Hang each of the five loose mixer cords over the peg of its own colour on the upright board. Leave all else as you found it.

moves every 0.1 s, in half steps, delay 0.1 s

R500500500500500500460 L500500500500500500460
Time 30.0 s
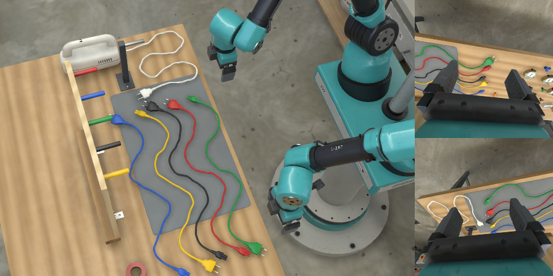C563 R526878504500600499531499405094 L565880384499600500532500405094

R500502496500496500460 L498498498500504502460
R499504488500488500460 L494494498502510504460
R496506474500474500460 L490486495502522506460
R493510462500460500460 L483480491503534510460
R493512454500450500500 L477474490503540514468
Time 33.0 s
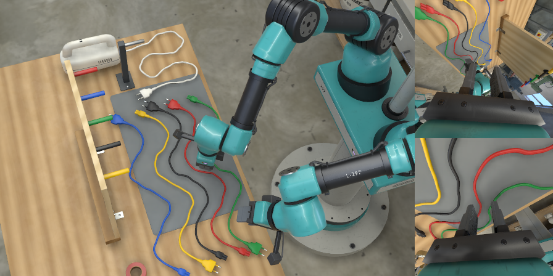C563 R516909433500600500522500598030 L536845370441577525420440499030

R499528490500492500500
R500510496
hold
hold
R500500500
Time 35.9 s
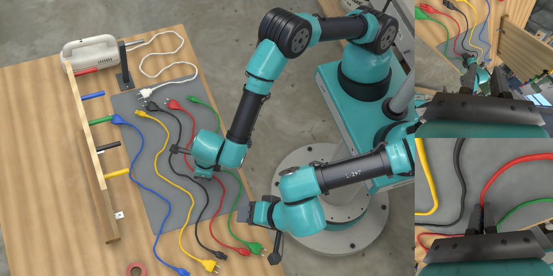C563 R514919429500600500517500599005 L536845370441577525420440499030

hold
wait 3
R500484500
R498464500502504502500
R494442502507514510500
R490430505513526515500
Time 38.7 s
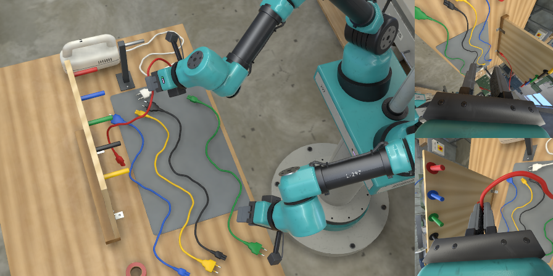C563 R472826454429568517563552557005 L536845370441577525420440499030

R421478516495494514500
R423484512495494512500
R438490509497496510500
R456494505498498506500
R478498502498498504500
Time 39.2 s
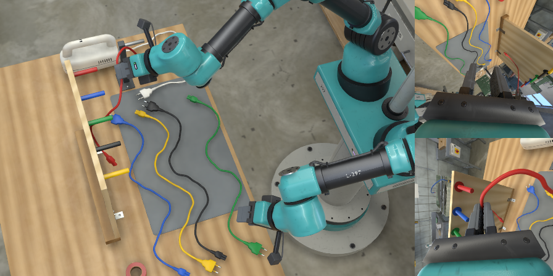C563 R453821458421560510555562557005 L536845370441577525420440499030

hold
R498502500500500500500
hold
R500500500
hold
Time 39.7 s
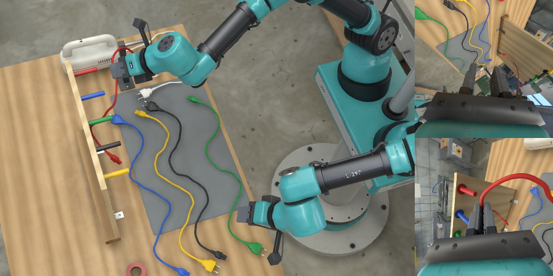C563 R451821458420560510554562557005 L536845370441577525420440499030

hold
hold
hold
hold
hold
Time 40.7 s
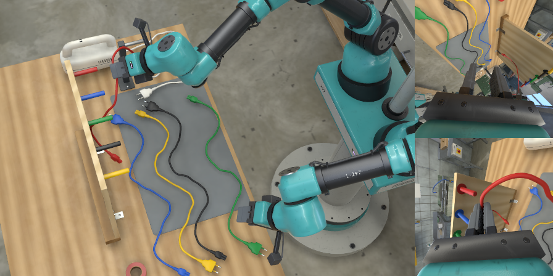C563 R451821458420560510554562557005 L536845370441577525420440499030

hold
R489496493
R477492486
R462492479
R452490477
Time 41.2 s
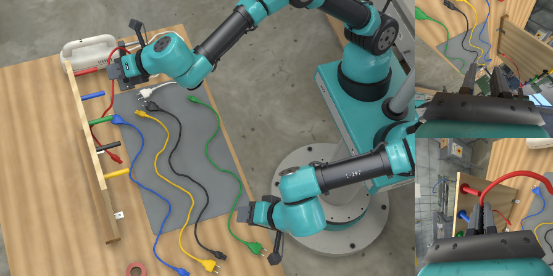C563 R447820456421560510554562557005 L536845370441577525420440499030

R446496476498500500500
R446500478496500498500
R453508481492500499500
R463510483490500499500
R479512489490500497500
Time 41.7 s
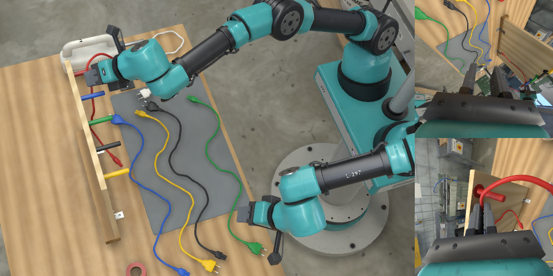C563 R434820450422562506555564554005 L536845370441577525420440499030

R492514495492500497500
R498508502
hold
hold
hold
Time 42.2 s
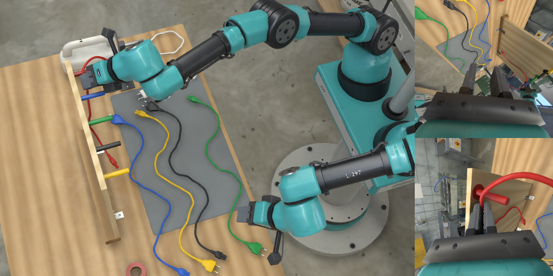C563 R432822449423563503556566551005 L536845370441577525420440499030

hold
hold
hold
hold
hold
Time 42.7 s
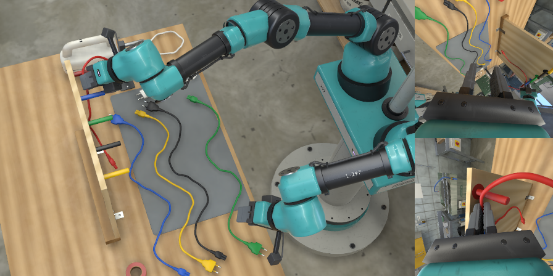C563 R432822449423563503556565551005 L536845370441577525420440499030

hold
hold
hold
hold
hold
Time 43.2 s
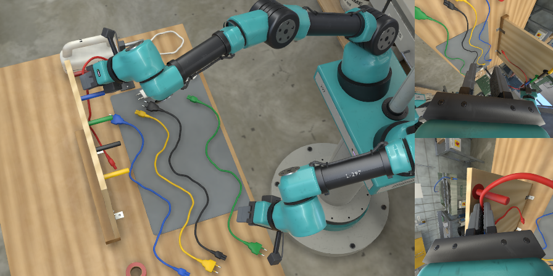C563 R432822449423563503556565551005 L536845370441577525420440499030

hold
hold
hold
hold
hold
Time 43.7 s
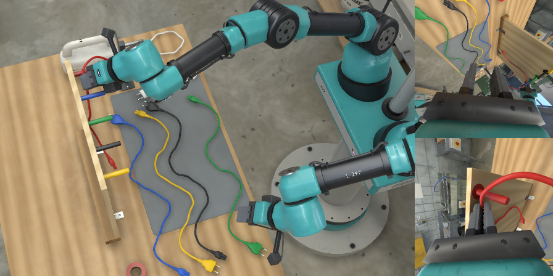C563 R432822449423563503556565551005 L536845370441577525420440499030

hold
hold
hold
hold
hold
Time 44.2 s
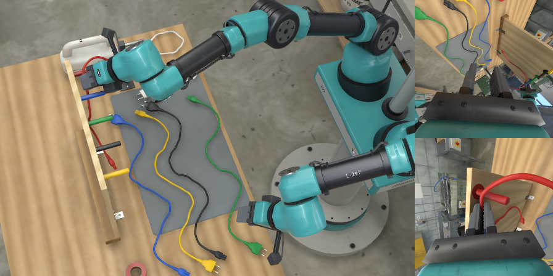C563 R432822449423563503556565551005 L536845370441577525420440499030

hold
hold
hold
hold
hold
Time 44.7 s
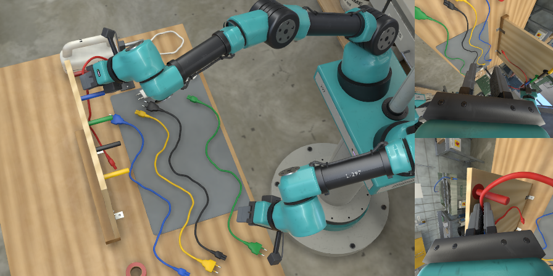C563 R432822449423563503556565551005 L536845370441577525420440499030

R500500500498500500519
hold
hold
hold
hold
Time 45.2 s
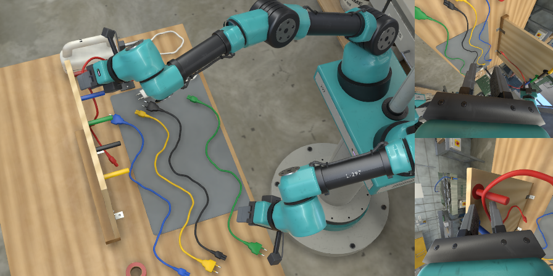C563 R432822449423563503556566550024 L536845370441577525420440499030

hold
hold
R508502501
R521504507
R541502515
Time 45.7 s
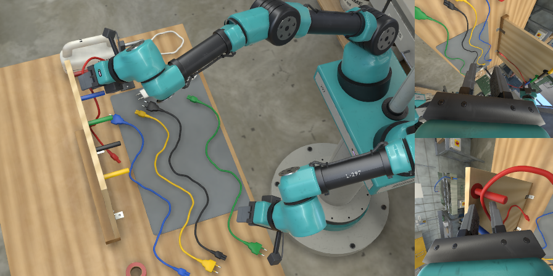C563 R433823450423563503556566550024 L536845370441577525420440499030

R558500520500500500506
R572502521500500498500
R580514518502498496500
R573536507503496490500
R553570486505492480500
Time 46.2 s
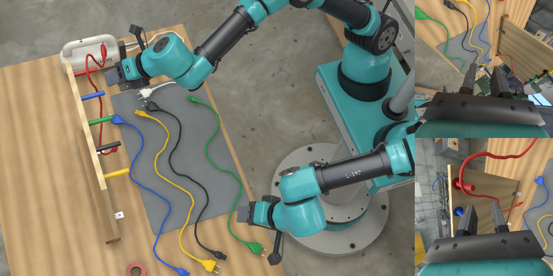C563 R451825455424564503556565551030 L536845370441577525420440499030

R534594465504488472500
R521600456506486469500
R515602453506486469500
R512606451504484470500
R511602453504484472500
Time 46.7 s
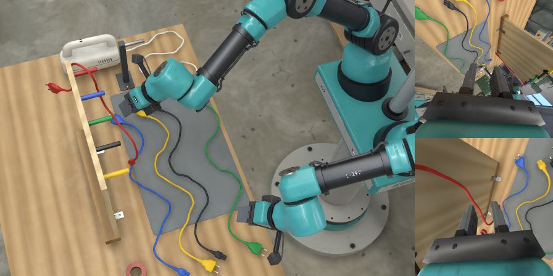C563 R459851444442582498564546561030 L536845370442577525420440499030

R513602453502484472500
R514604451502484472500
R513602453502484472500
R513604453500484472500
R513604455500484472500
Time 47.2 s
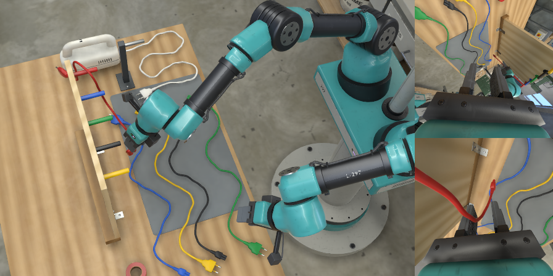C563 R462878431466594493563528572030 L536845370441577525420440499030

R511600459498484476500
R509600463498486478500
R508590471499490482500
R508590475499492486500
R505574484499494490500
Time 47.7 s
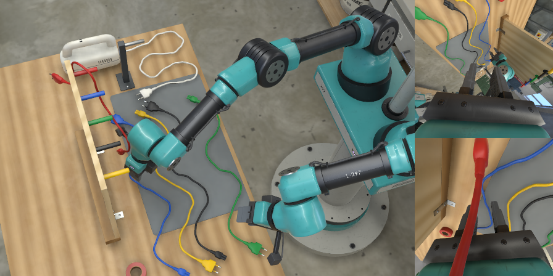C563 R465905421487599489558516580030 L536845370441577525420440499030

R501556490500496494500
R502532494
hold
hold
hold
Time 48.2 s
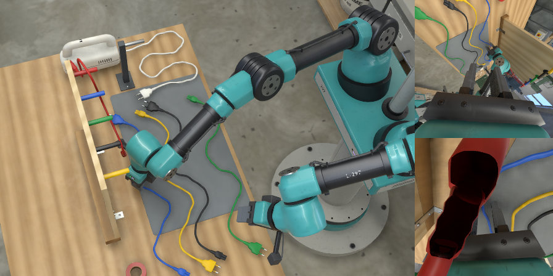C563 R466915419491599488557514581030 L536845370441577525420440499030

hold
hold
R500500500500500498500
hold
R496504500500502500500
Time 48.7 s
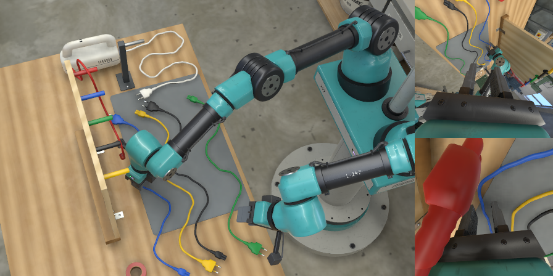C563 R466915419492599488557514581030 L536845370441577525420440499030

R492506501500506502500
R494508500500506500500
R496508498
R496510498500502500500
R498512500
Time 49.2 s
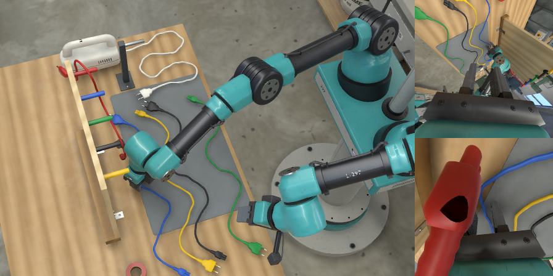C563 R464917419492599489560514579030 L536845370441577525420440499030

R500510500
R500512500
R500500500
hold
hold
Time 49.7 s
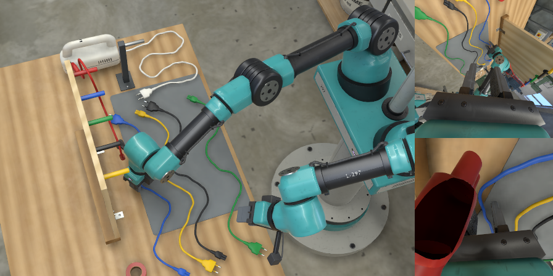C563 R464918419492599489560514579030 L536845370441577525420440499030

hold
hold
hold
R500502500500500500470
R500504500
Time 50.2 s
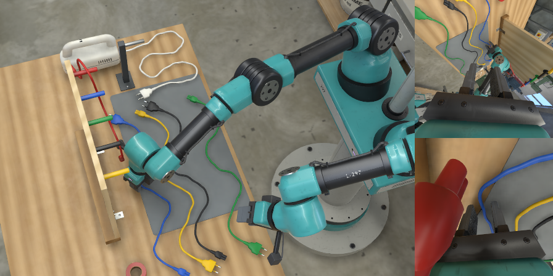C563 R464918419492599489560514579029 L536845370441577525420440499030

hold
hold
hold
hold
hold
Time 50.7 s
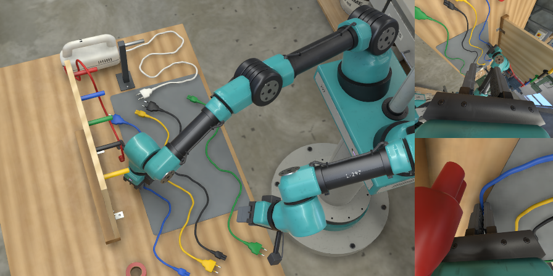C563 R464919419491599489560514579005 L536845370441577525420440499030

R500486500
R502466502502502502500
R508438505511510507500
R515414509521518511500
R521402511527524516500
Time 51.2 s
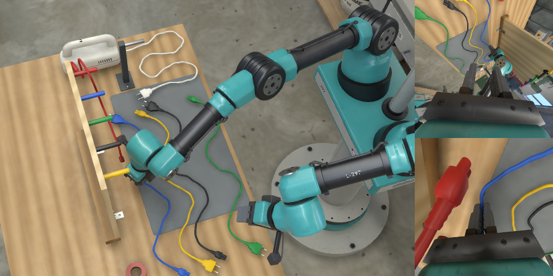C563 R465909420488599495564512576005 L536845370442577525420440499030

R523400514527526518500
R521396514526526522500
R521394516526524524500
R519398517520520525500
R513394519514518527500
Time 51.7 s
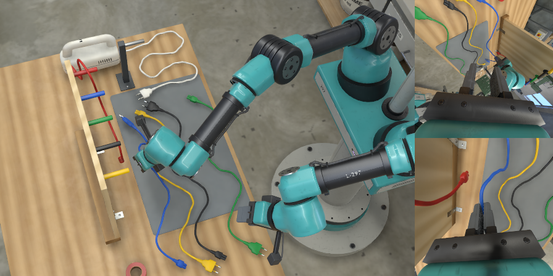C563 R471881424471593523578509562005 L535845370442577525420440499030

R509396519508514527500
R506396522504508528500
R502396522500502528500
R498400524494498529500
R492398527488494531500
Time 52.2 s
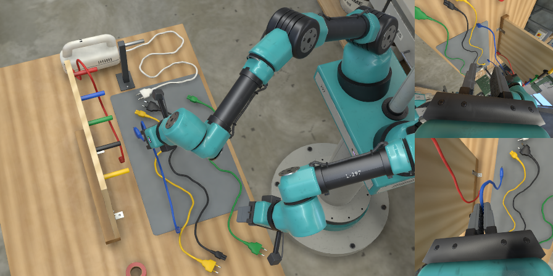C563 R473853430450581529578528556005 L536845370442577525420440499030

R486398527486492531500
R476402526486490531500
R464408525486486531500
R452420524486486531500
R447438518488486527500
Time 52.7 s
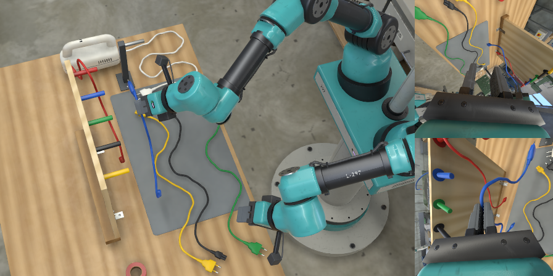C563 R466826437426566514560556557005 L536845370441577525420440499030

R453464510491490521500
R460480505495494514500
R478492500
R492498501500498502500
hold
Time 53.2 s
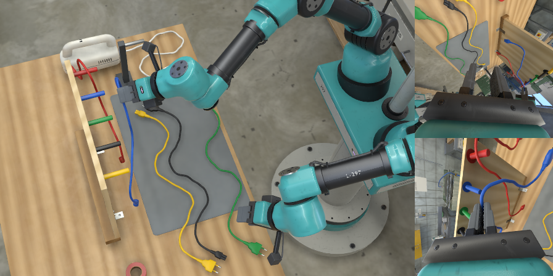C563 R457819439417556506549566557005 L536845370441577525420440499030

hold
hold
hold
hold
hold
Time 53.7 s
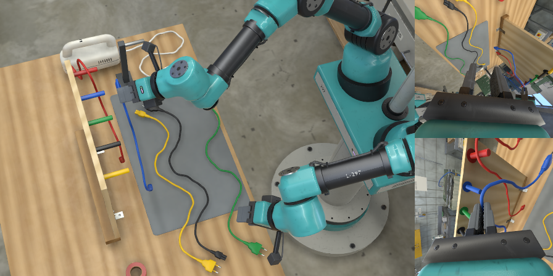C563 R457819439417556506548566558005 L536845370441577525420440499030

hold
hold
hold
hold
hold
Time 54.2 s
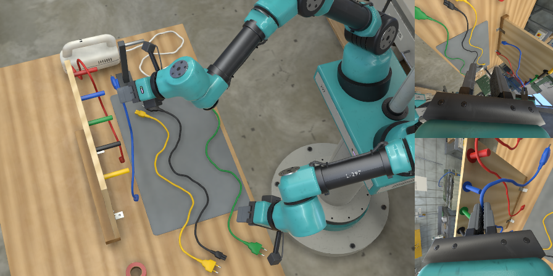C563 R457819439417556506548566558005 L536845370441577525420440499030

hold
hold
hold
hold
hold
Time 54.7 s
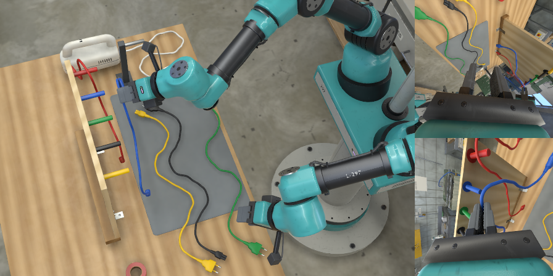C563 R457819439417556506548566558005 L536845370441577525420440499030

hold
hold
hold
hold
hold
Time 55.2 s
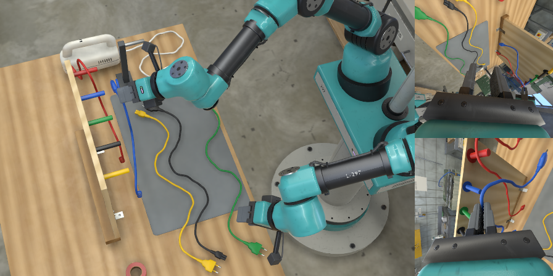C563 R457819439417556506548566558005 L536845370441577525420440499030

hold
hold
hold
hold
hold
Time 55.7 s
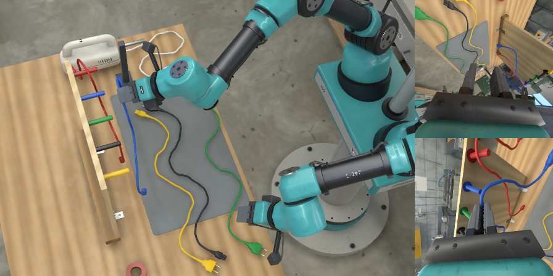C563 R457819439417556506548566558005 L536845370441577525420440499030

hold
hold
hold
hold
hold
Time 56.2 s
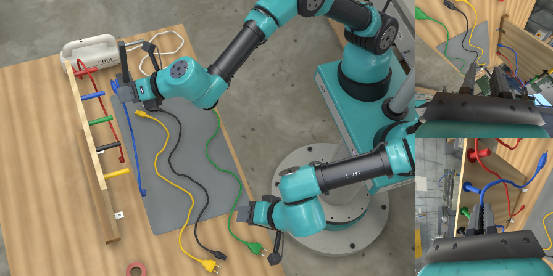C563 R457819439417556506548566558005 L536845370441577525420440499030

hold
hold
hold
hold
hold
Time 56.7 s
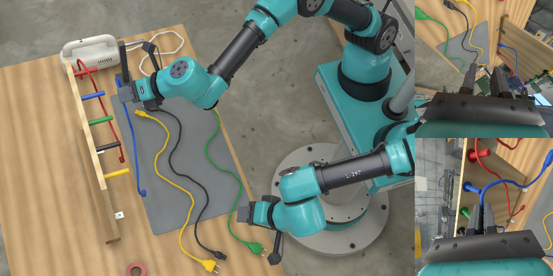C563 R457819439417556506548566558005 L536845370441577525420440499030

hold
hold
hold
hold
hold
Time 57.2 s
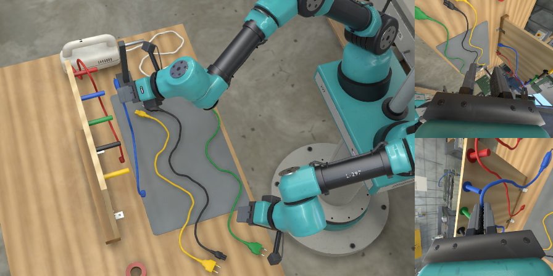C563 R457819439417556506548566558005 L536845370441577525420440499030

hold
hold
hold
hold
hold
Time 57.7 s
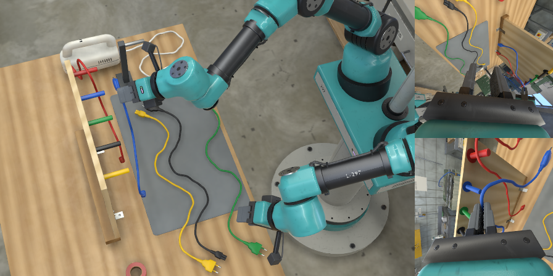C563 R457819439417556506548566558005 L536845370441577525420440499030

hold
hold
hold
hold
hold
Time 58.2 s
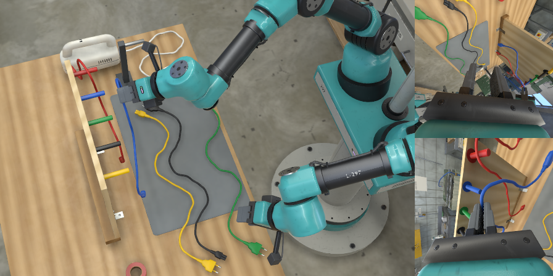C563 R457819439417556506548566558005 L536845370441577525420440499030

hold
hold
hold
hold
hold
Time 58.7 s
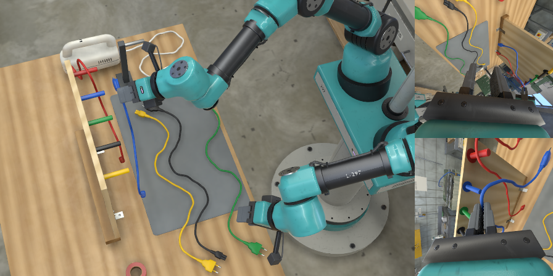C563 R457819439417556506548566558005 L536845370441577525420440499030

hold
hold
hold
hold
hold
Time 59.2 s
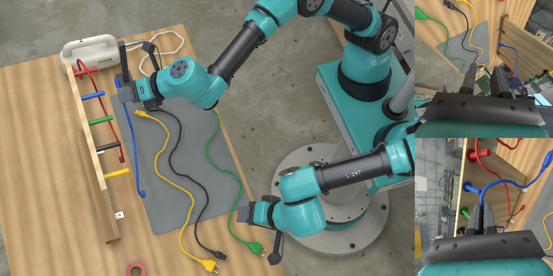C563 R457819439417556506548566558005 L536845370441577525420440499030

hold
hold
hold
hold
hold
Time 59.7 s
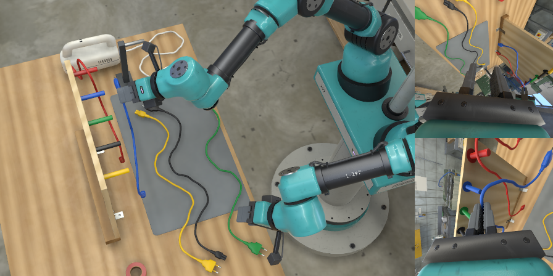C563 R457819439417556506548566558005 L536845370441577525420440499030

hold
R488500497
R475500490
R463502485
R453500483498500500500
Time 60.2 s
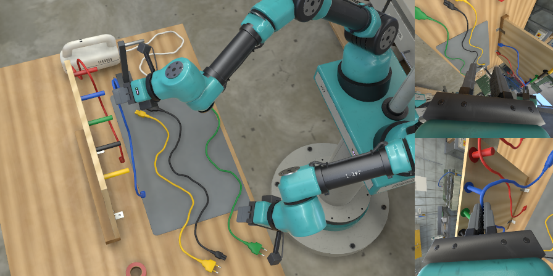C563 R453819437417556506548566558005 L536845370441577525420440499030

R446502480496500500500
R450502480494500500500
R458506479492500499500
R467508484490500497500
R481512489490500497500
